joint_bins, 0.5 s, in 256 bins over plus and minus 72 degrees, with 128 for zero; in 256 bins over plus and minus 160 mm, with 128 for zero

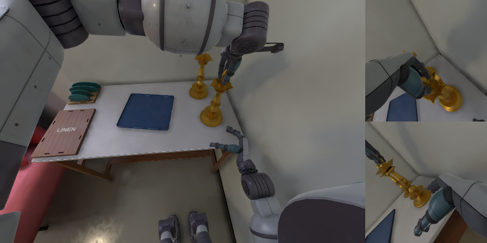R joints -22 8 8 140 5 -27 88, 438 -248 90, 74 57 -35, 58 -81 -8, 119, tips 21 -14 152, 30 130 154, 6 130 155. L joints 121 5 -97 102 62 -82 91, 626 -260 305, 0 2 -100, -99 17 0, 18, tips 23 -38 153, 34 -76 155, 9 -75 155. Torso joints 495. Camera 177 -10 650, 56 -8 -82, -13 -99 0

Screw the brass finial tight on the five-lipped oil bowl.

128 128 128 128 128 128 128 255 128 128 128 128 128 128 128 128 128 125 141 130 124 156 174 35 5 128 128 128 128 128 128 128 128 128 128
